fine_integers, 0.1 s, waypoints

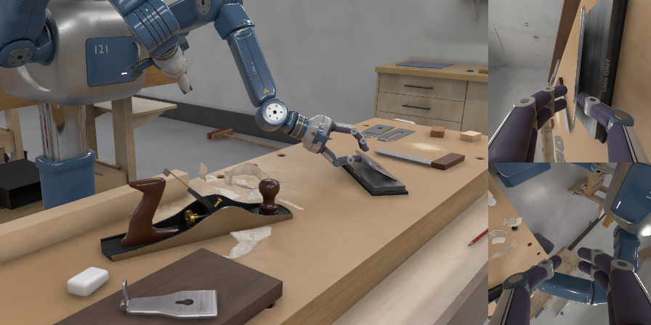R 482 -60 1186, -50 71 -50, -70 0 71, 24, tips 0 -21 145, 12 20 146, -12 21 147. L 750 288 994, 72 58 -37, -26 -27 -93, 14, tips 0 20 146, 12 -12 146, -12 -11 146. Camera 1274 -805 1337, -60 74 -30, 77 63 1
48198,-5994,118632,15585,-22175,-15725,2407,0,-2088,14514,1152,2003,14628,-1152,2056,14658,75012,28754,99443,-18284,8147,-6150,1385,0,1950,14593,1152,-1155,14648,-1152,-1134,14629

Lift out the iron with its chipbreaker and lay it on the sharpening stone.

48268,-6038,118642,15609,-22276,-15821,2442,0,-2094,14497,1152,2015,14622,-1151,2038,14659,74751,28271,99250,-18280,8138,-6113,836,0,1347,14439,1151,-1079,14631,-1151,-1147,14625
